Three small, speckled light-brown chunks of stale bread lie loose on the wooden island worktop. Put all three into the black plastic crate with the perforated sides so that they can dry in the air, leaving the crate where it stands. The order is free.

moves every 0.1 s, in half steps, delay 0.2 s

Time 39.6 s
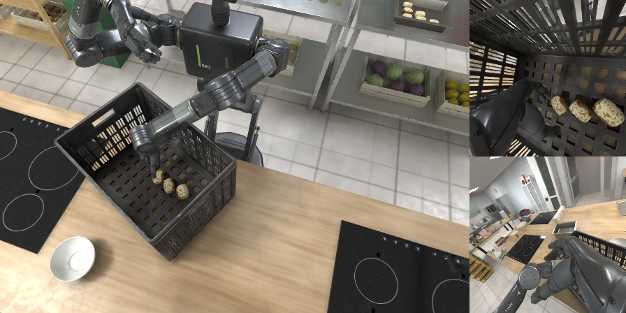C560 R451636416586552496492505400096t515488623i521606624m504606625r487607622l472604602e373677452 L424756380494589454514455412065t515494624i524414625m507414625r490460566l478461559e493676406

L516390489508500508500
L520392489508500506500
L520390489506500506500
L522390489506498508500
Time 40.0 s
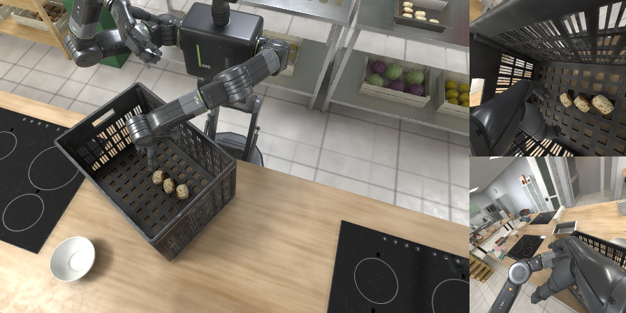C560 R451636416585552496492505400096t515488623i521606624m504606625r487607622l472604602e373678452 L427734377489591460516462409065t515494624i524414625m507414625r490460566l478461559e500668405

L524394491506498508500
L528390491506498508500
L528392491504500506500
L528392493504498506500
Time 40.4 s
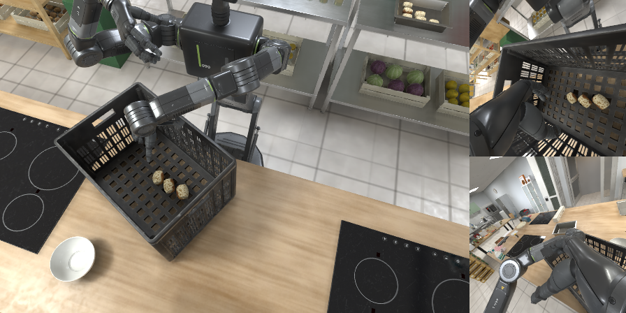C560 R451636416586552496492505400096t515488623i521606624m504606625r487607622l472604602e373678452 L431712375484592464519467407065t515494624i524414625m507414625r490460566l478461559e505660406

L528400495502498506500
L526410495502498506500
L522430495502498506500
L514456500
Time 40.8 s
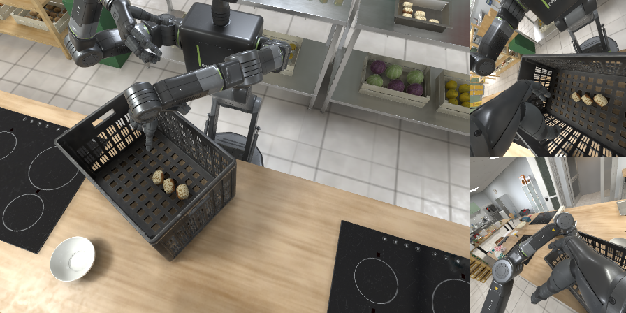C560 R451636416586552496492505400096t515488623i521606624m504606625r487607622l472604602e373678452 L436691373480592466521471407065t515494624i524414625m507414625r490460566l478461559e507655408

L508480500
hold
hold
hold
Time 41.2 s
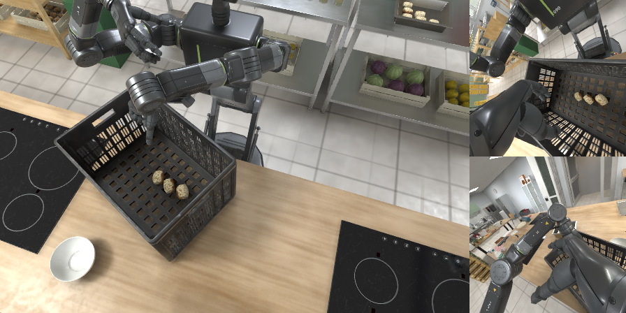C560 R451636416585552496492505400096t515488623i521606624m504606625r487607622l472604602e373678452 L438683373479592467522472407065t515494624i524414625m507414625r490460566l478461559e507654410

hold
hold
hold
hold
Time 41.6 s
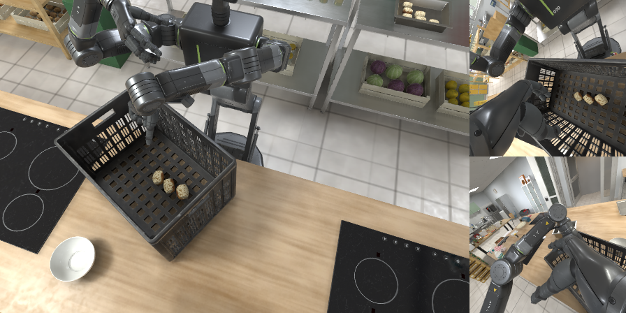C560 R451636416586552496492505400096t515488623i521606624m504606625r487607622l472604602e373678452 L438684373479592467522472407065t515494624i524414625m507414625r490460566l478461559e507654410

hold
hold
hold
hold
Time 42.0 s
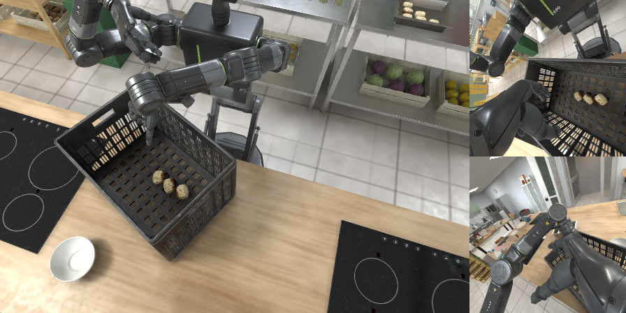C560 R451636416585552496492505400096t515488623i521606624m504606625r487607622l472604602e373678452 L438684373479592467522472407065t515494624i524414625m507414625r490460566l478461559e507654410

done
